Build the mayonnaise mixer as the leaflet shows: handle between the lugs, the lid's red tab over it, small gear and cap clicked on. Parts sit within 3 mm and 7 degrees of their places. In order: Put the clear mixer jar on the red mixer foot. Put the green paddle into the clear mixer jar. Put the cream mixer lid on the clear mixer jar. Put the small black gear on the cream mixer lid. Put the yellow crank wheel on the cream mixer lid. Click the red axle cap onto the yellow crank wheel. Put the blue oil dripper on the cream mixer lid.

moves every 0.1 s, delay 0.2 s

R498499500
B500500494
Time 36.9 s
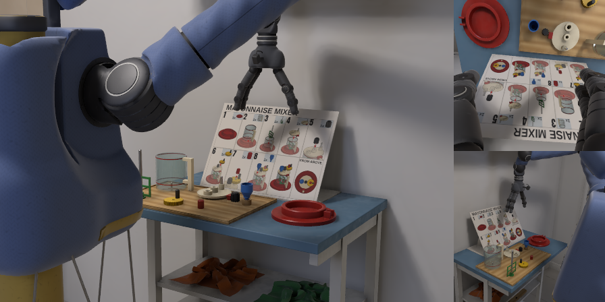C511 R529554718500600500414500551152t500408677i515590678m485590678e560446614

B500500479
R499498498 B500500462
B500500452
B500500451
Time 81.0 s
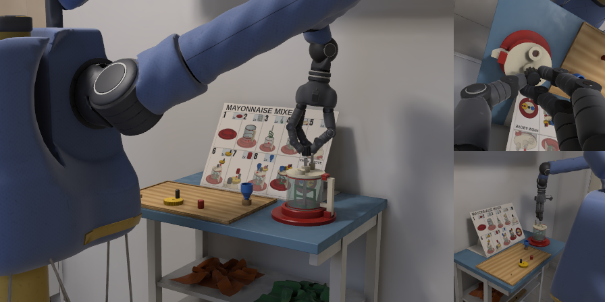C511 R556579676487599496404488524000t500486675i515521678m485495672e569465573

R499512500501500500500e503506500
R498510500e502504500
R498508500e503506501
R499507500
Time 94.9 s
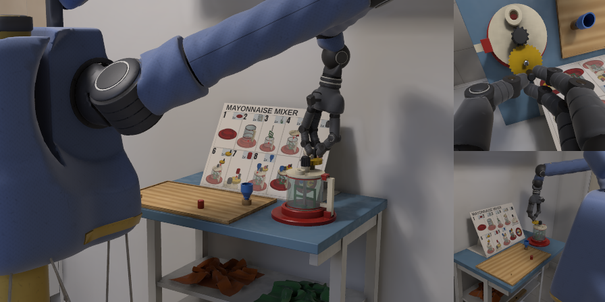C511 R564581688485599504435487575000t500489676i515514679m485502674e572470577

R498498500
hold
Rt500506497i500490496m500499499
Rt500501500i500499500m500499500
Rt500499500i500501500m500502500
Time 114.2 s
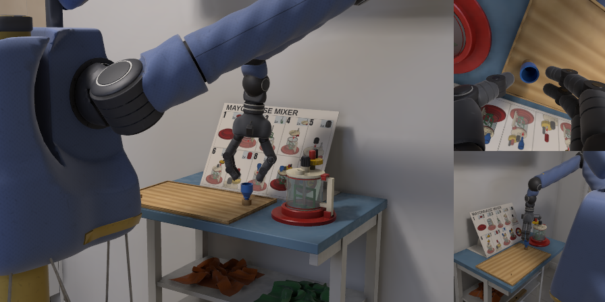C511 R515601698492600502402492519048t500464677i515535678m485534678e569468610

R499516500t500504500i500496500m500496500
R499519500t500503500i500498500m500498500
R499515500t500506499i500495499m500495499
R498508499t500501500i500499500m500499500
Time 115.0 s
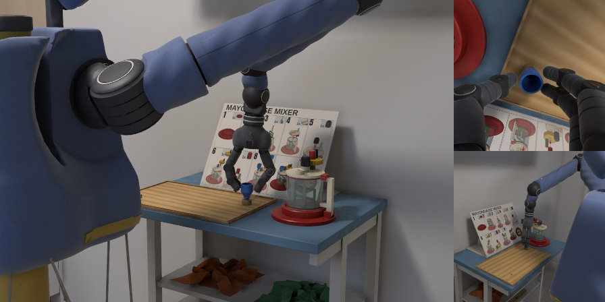C511 R515609698492600502402492519037t500470677i515529677m485529677e572473613

Rt500505500i500496501m500496501
Rt500505500i500496500m500496500
Rt500504500i500495500m500494500
Rt500501500i500495500m500494500
Rt500501500i500499500m500499500
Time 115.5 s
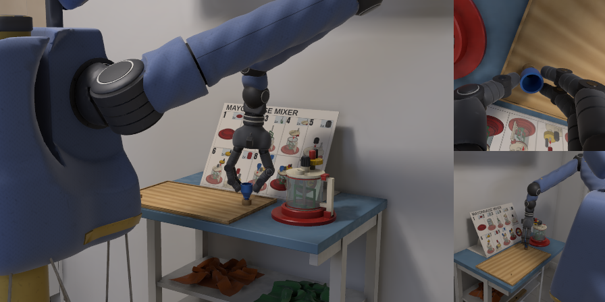C511 R515609698492600502402492519028t500475677i515526678m485526678e572473613

R499499500t500507498i500497499m500497499
Rt500512496i500494497m500494497
Rt500513496i500492497m500492497
Rt500511496m500491497
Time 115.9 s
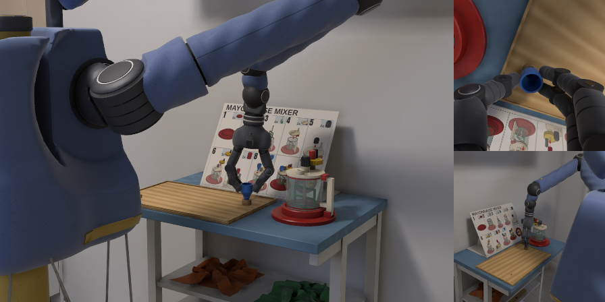C511 R515609698492600502402492519025t500476676i515524678m485524678e572473613

Rt500512496i500491497
hold
Rm500491497
hold
R499497500
R499488500e497493496
R499476500
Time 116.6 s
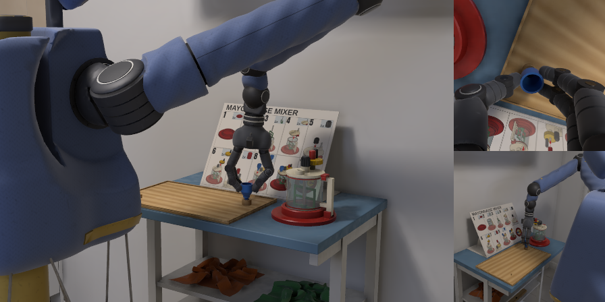C511 R515609698492600502402492519024t500477676i515524678m485524678e572473613

R501465497
R505459493e494482475
R512456488499499500500e494481467
R518456484e496485460
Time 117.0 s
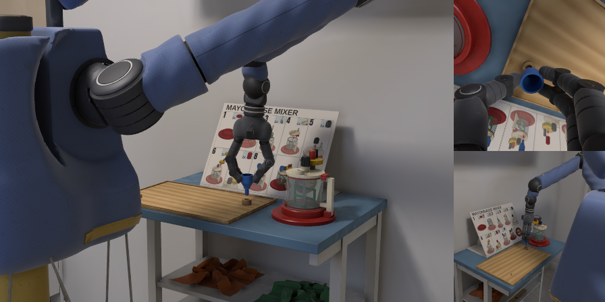C511 R517595697493600502402492519024t500477676i515524678m485524678e569466605

R523458480e497489455
R525460477500500500500e496491454
R527463475500499500500e496495455
R529466474e496498457
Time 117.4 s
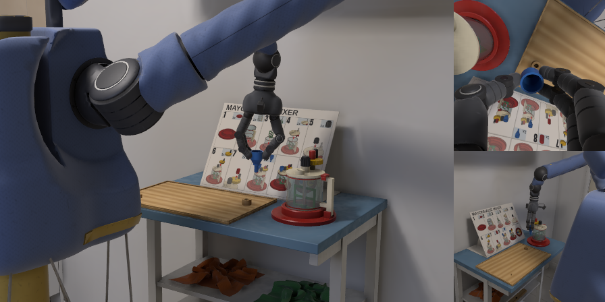C511 R527577688492600503402492518024t500477676i515524678m485524678e567460586

R532471472e496502458
R534478471e497506460
R534493470499499500500e501513465
R532508472e505518471
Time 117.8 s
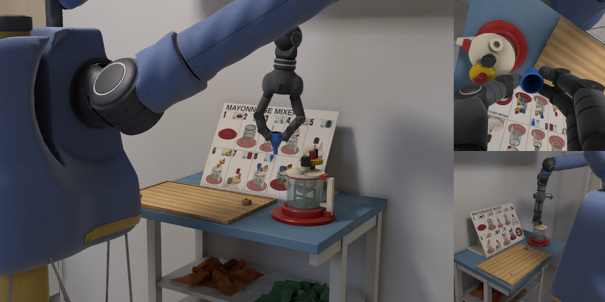C511 R541565676492600503402491517024t500477676i515524678m485524678e565460567

R521520482e507518484
R509524492e507515496
R501515498
hold
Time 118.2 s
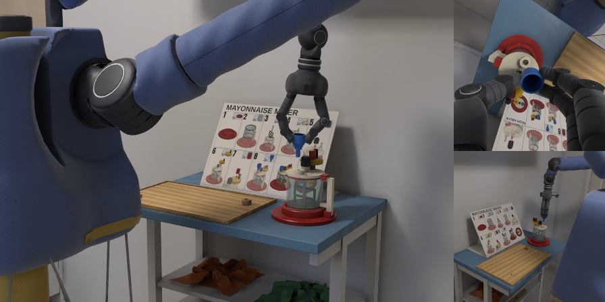C511 R551572668491600503402491516024t500477676i515524678m485524678e567467559

hold
R498499499
hold
hold
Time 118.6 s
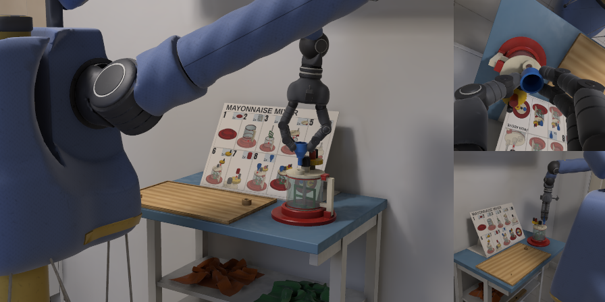C511 R551573668492600502402491516024t500477676i515524678m485524678e568468559

R499505500
R498510500499500499500
R498513500
R498513500
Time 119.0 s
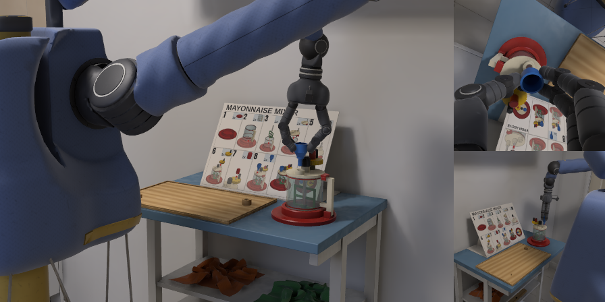C511 R551575668492600502402492516024t500477676i515524678m485524678e568469560

R499512499
R499510499
hold
R498500500
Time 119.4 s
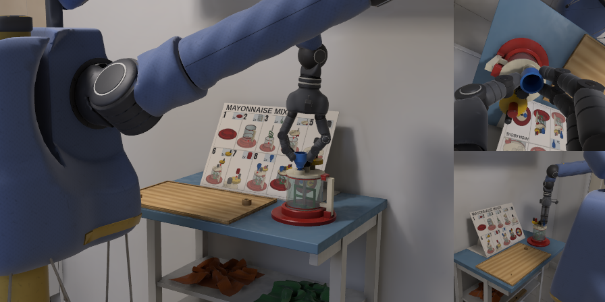C511 R551582668492600501402492516024t500477676i515524677m485524678e570471561

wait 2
Rt500509497i500493499m500493498
Rt500503499i500498499m500498499
Rt500499500i500501500m500501500
Rt500498500i500502500m500502500
Rt500497500i500503500m500503500
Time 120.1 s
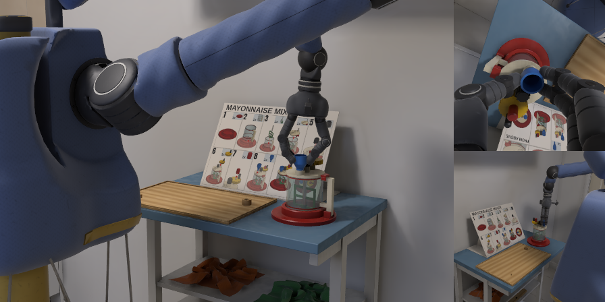C511 R551582668492600501402492516027t500476676i515525678m485525678e570471561

Rt500496500i500504500m500504500
Rt500492500i500506500m500506500
Ri500504500m500504500
Rt500496500
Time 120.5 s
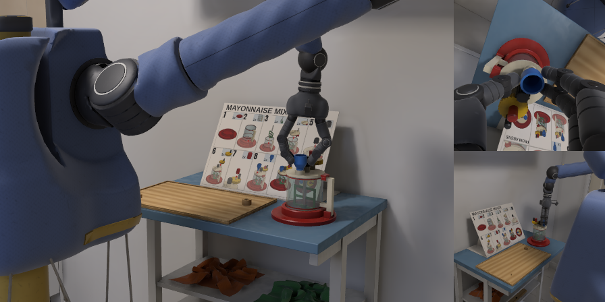C511 R551582668492600501402492516039t500469676i515531678m485530678e570472561

hold
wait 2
R499487500e496494497
R499474500t500495500i500505500m500505500e493489494
R497463497t500487500i500513500m500513500e491487491
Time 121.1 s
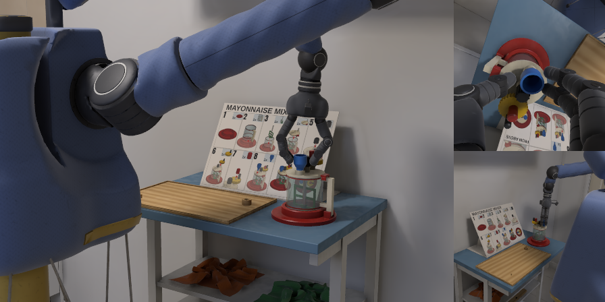C511 R551582668492600501402492516042t500467676i515532678m485532678e569470561

R496459493499500499500t500484500i500515500m500515500
R495460485499500497500
R495465479499500496500m500506500
R494471478499499495500e489492480
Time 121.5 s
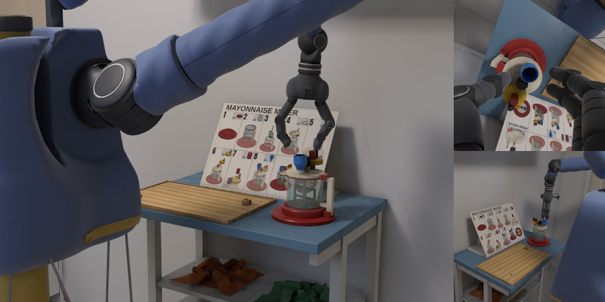C511 R550564664495600501402495517071t500452676i515546678m485545678e565464555

R495477482499500496500e490492485
R496487490498500498500
R498495497
hold
